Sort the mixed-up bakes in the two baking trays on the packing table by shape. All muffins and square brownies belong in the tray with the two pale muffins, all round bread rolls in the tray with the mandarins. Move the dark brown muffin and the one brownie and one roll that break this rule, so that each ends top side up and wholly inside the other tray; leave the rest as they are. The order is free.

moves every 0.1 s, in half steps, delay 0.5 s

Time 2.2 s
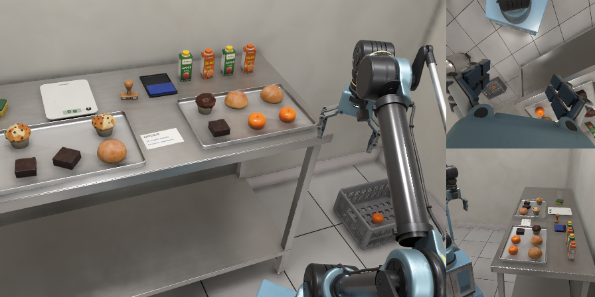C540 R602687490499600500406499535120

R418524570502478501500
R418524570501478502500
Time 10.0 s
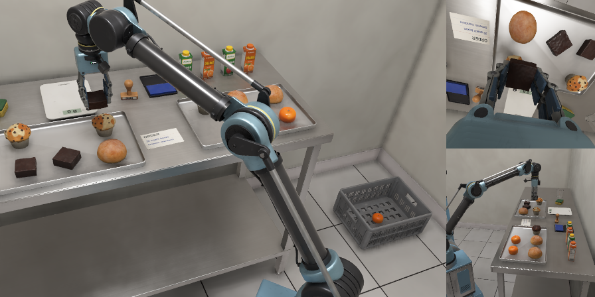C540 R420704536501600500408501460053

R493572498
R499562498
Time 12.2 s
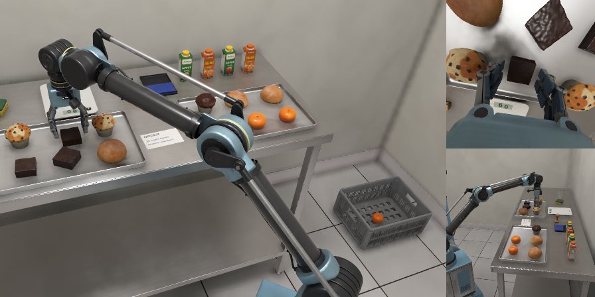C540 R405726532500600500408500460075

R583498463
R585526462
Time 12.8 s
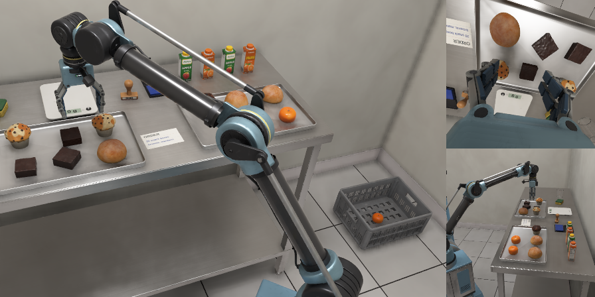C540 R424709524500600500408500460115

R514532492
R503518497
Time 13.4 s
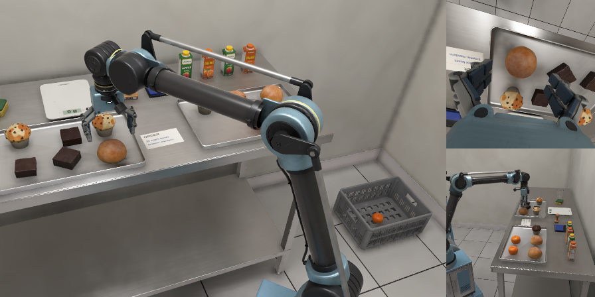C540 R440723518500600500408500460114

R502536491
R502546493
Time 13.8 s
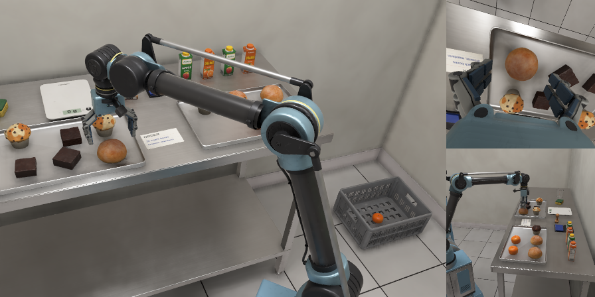C540 R440724518500600500408500460114

R499526498
R499516498500500500463
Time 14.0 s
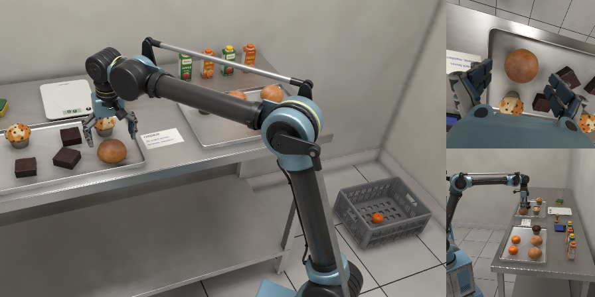C540 R440728517500600500408500460114

R498506499
R498504499
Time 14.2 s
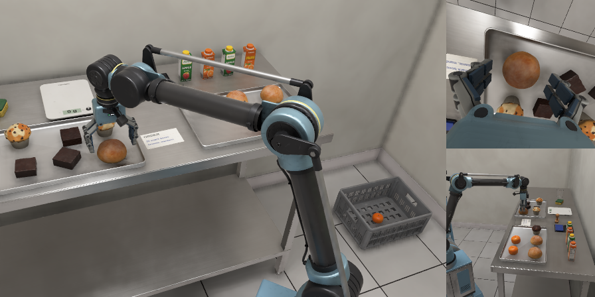C540 R440734517500600500408500460114

hold
hold
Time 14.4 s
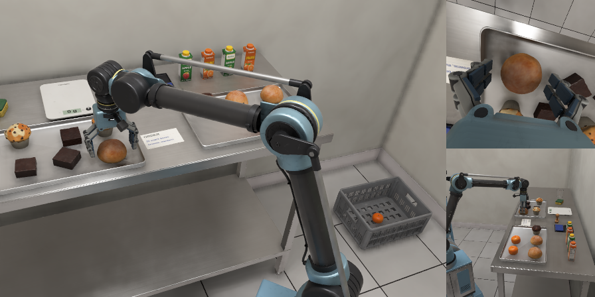C540 R440736517500600500408500460114

R499496498
R499492498
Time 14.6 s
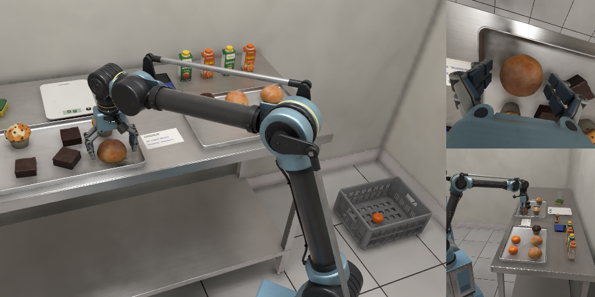C540 R440737517500600500408500460100

R499482498
R499472498
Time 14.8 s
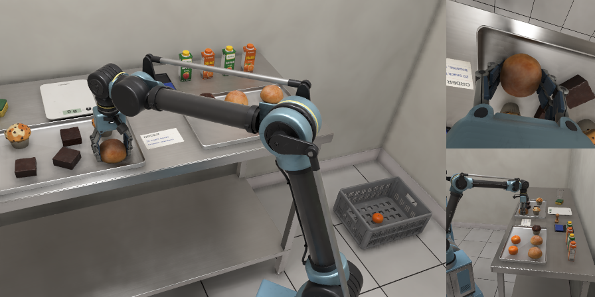C540 R440737517500600500408500460078

R499462496
R499458496
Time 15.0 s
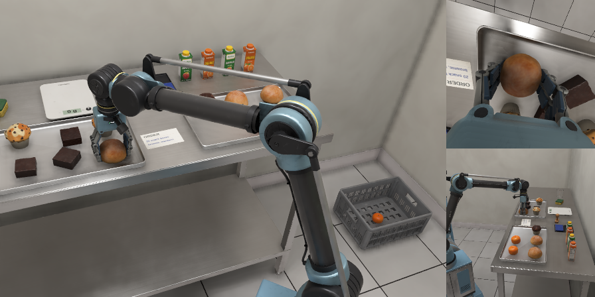C540 R440737517500600500408500460078

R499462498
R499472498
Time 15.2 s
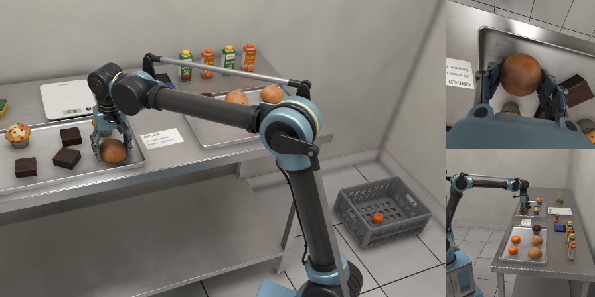C540 R440736517500600500408500460078

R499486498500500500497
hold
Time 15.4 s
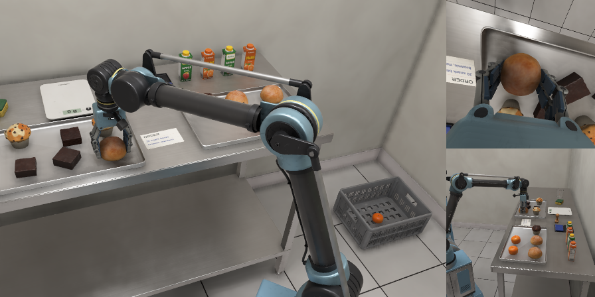C540 R440731517500600500408500460079

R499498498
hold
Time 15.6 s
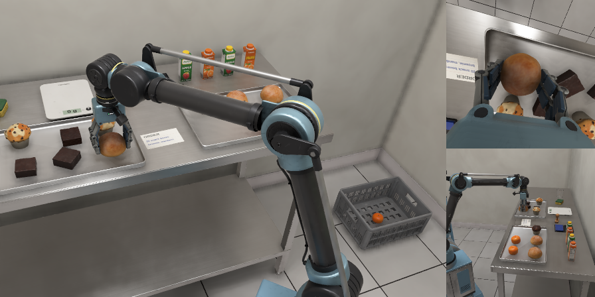C540 R440728517500600500408500460080

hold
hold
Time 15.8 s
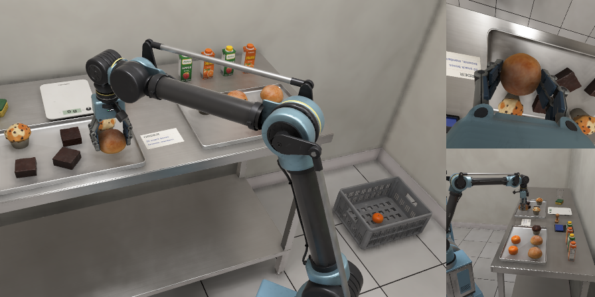C540 R440726517500600500408500460080

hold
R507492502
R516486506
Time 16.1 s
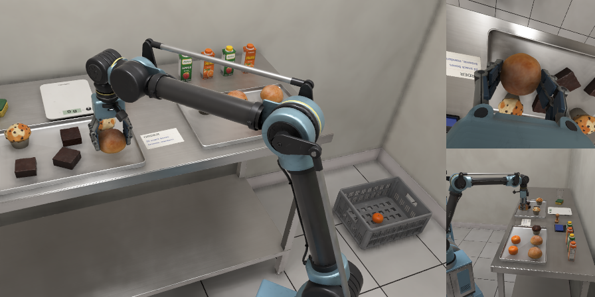C540 R440726517500600500408500460080

R514488506
R505494503
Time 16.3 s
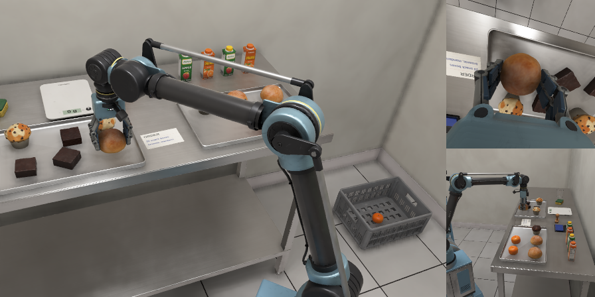C540 R440726517500600500408500460077

hold
hold
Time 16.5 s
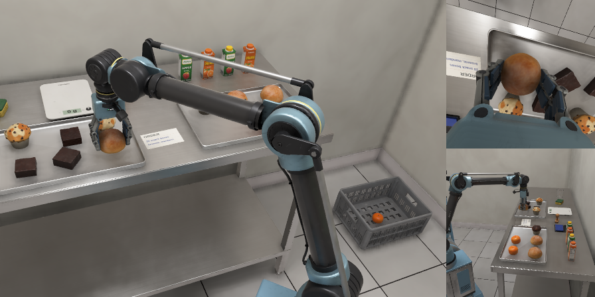C540 R441726517500600500408500460077

R507492502500500500497
R517484508500500500496
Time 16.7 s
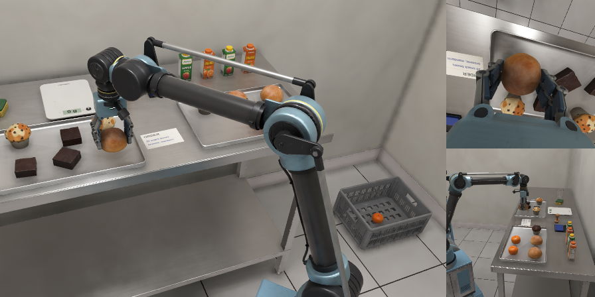C540 R442724518500600500408500460077

R539480520
R559480531
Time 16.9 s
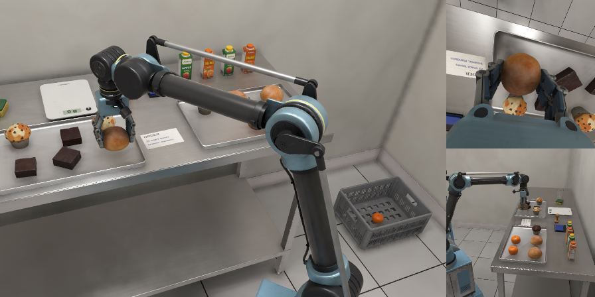C540 R443724518500600500408500460077

R579482541
R589484547
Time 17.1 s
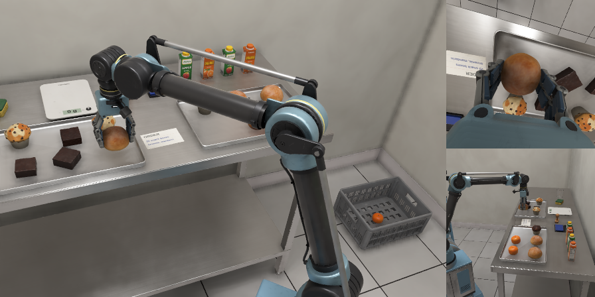C540 R443724519500600500408500460075

R594488549
R594492549
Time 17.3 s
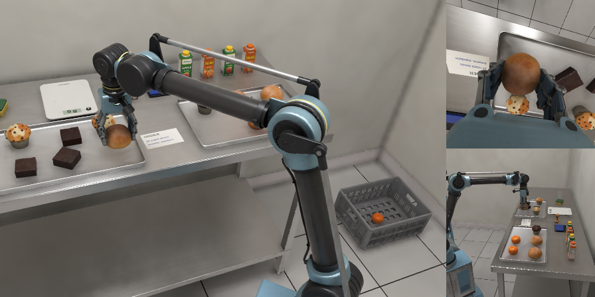C540 R449721522500600500408500460073

R594498551
R594500551
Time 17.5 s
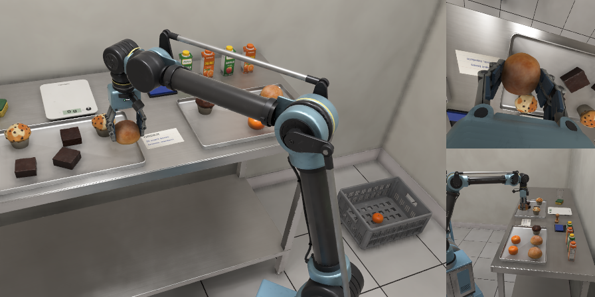C540 R455720525500600500408499460073

R594502551
R594504549
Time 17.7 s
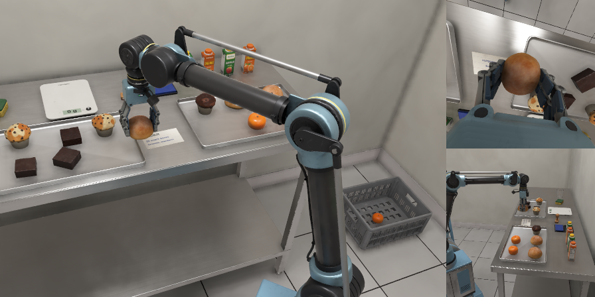C540 R465719531499600500408499460073

R594508549
R592512550
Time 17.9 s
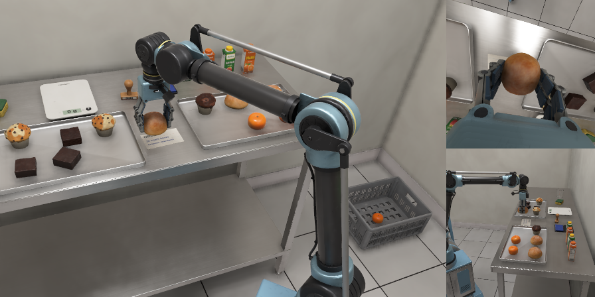C540 R475719537499600499408499460073

R590516551
R587522547
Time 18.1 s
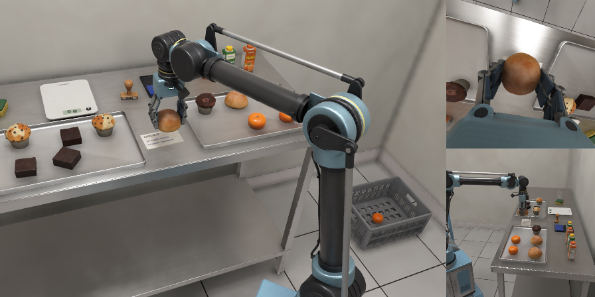C540 R488719544499600499408499460073

R579528541
R567532537501500498500
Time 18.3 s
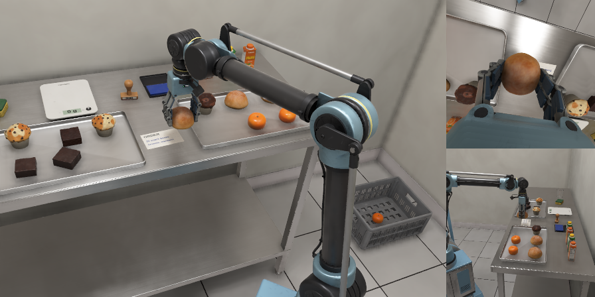C540 R495720548499600499408499460073

R550534529
R538538522
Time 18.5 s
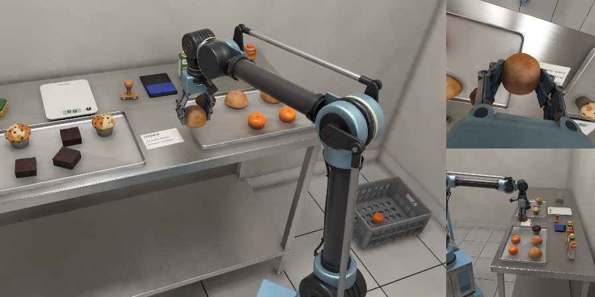C540 R505722554499600499408499460073

R522536512
R512532505
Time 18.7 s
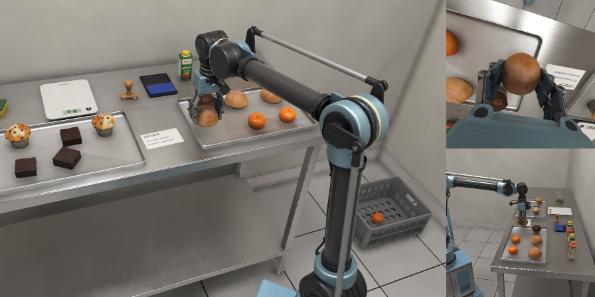C540 R514725558499600500408499460073

R502522499
R499512498
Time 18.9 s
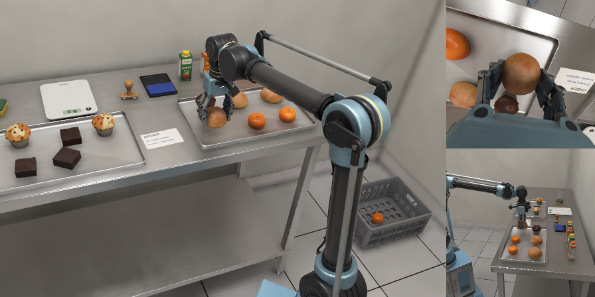C540 R520729562499600500408499460073

R498504499
R498502499500500500533
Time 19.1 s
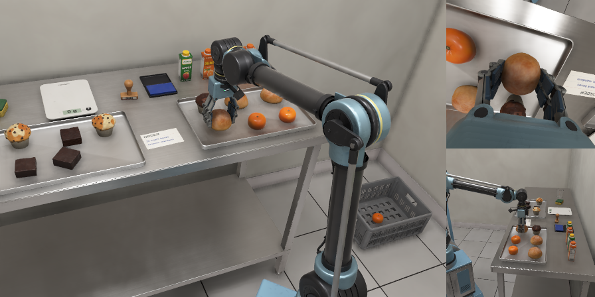C540 R523733564499600500408499460073

hold
hold
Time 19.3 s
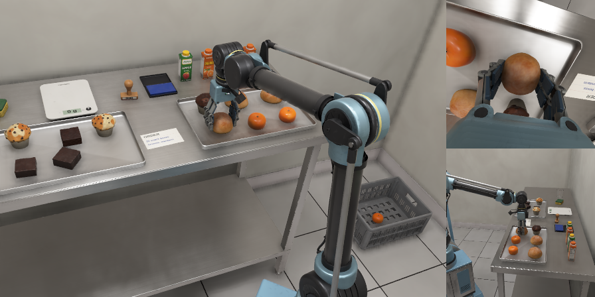C540 R523736564500600500408500460073

hold
hold
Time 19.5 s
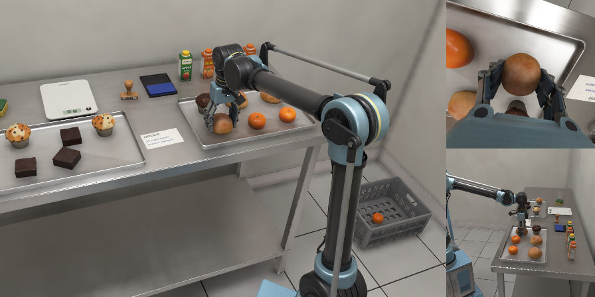C540 R523736564500600500408500460073

hold
R499488498
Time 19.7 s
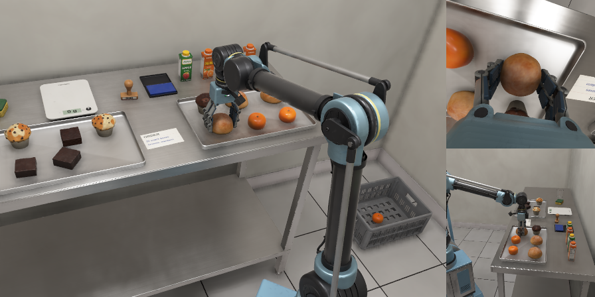C540 R523737564500600500408500460106

R500474500
R497454503
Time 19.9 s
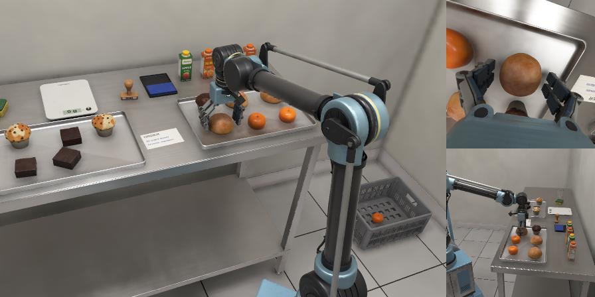C540 R523737564500600500408500460107

R491436511
R481424527
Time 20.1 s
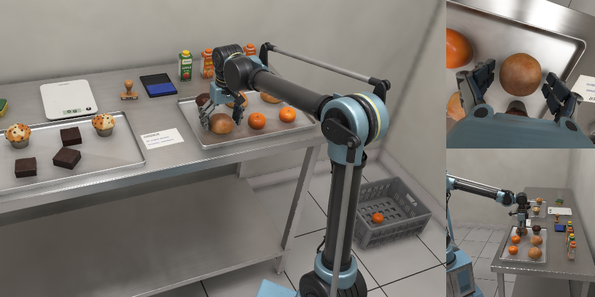C540 R523737564500600500408500460107

R472424546500500500488
R462438563
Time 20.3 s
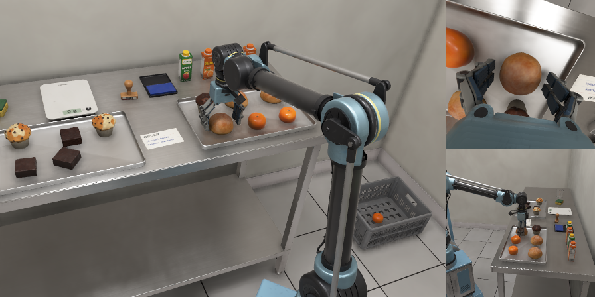C540 R523734564500600500408500460107

R456456571
R458478569
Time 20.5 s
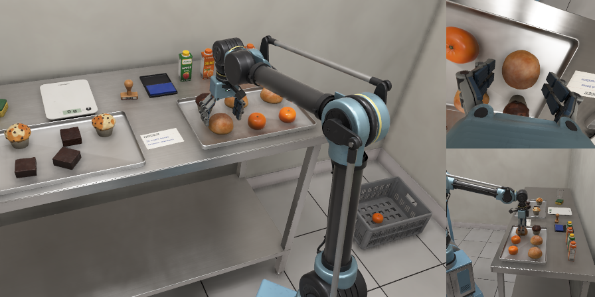C540 R522726566500600500408500460107

R465496558502500499500
R476510540
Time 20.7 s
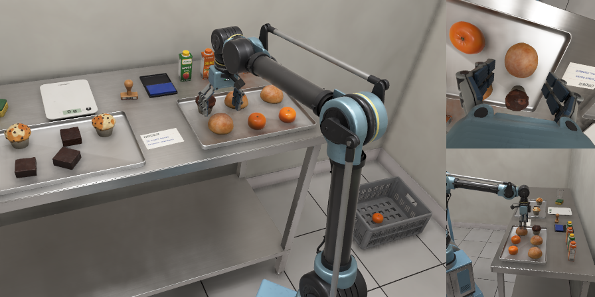C540 R520720570500600500408500460104

R487514520
hold
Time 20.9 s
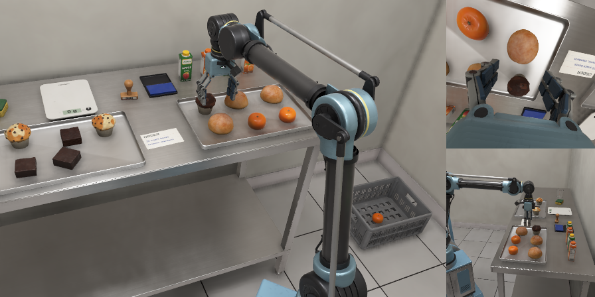C540 R515715578500600499408500460095

hold
R498498499
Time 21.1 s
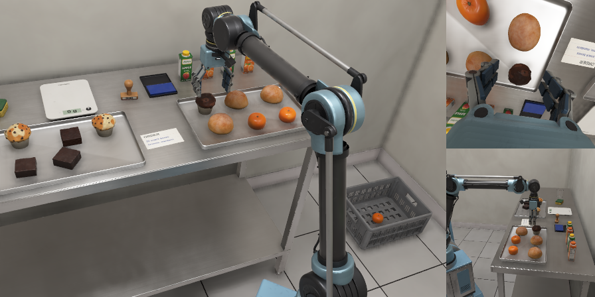C540 R511715585500600500408500460094

hold
hold
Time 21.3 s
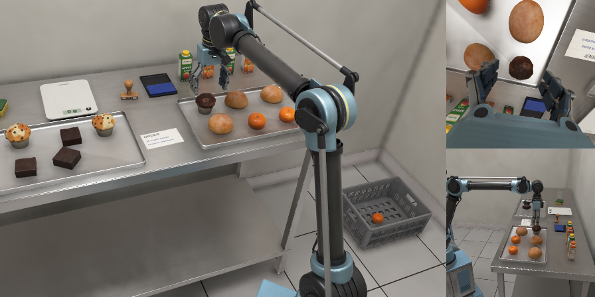C540 R510716587500600500408500460094

hold
R499510496
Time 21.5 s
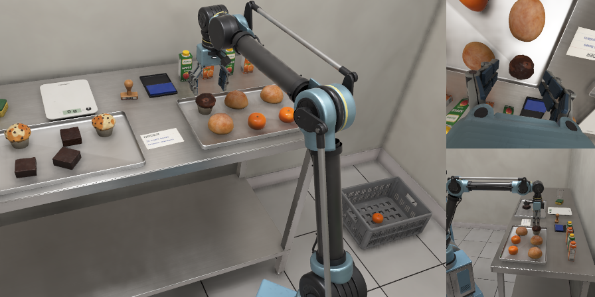C540 R510716587500600500408500460094

R499524496
R499542496
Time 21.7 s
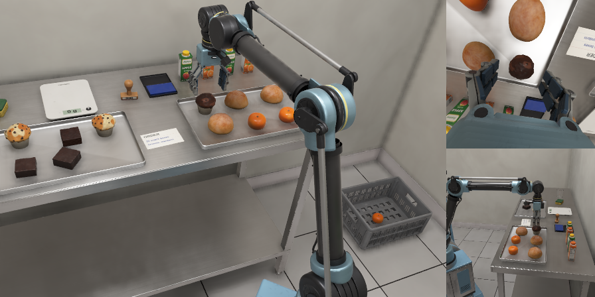C540 R510717587500600500408500460094

R499554498
R498554499
R498544499
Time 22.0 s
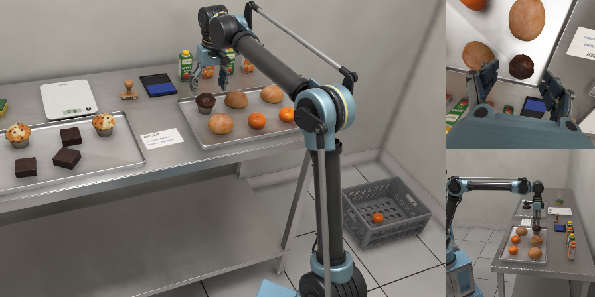C540 R510717587500600500408500460094

R499528498
R499516498500500500461
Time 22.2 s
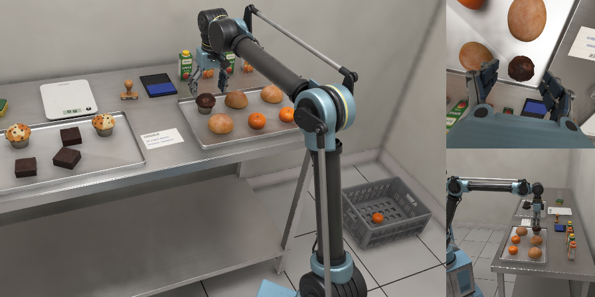C540 R510722587500600500408500460094

R499508498
hold
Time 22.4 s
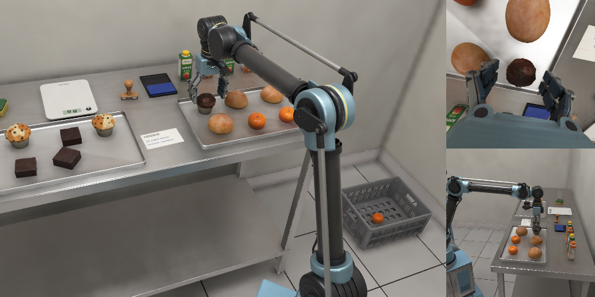C540 R510728587500600500408500460094

hold
hold
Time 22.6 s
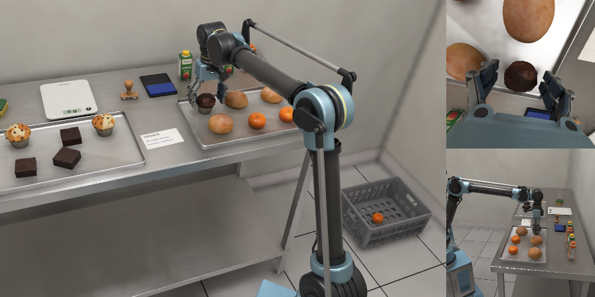C540 R510732587500600500408500460094

R499496498
R499492498
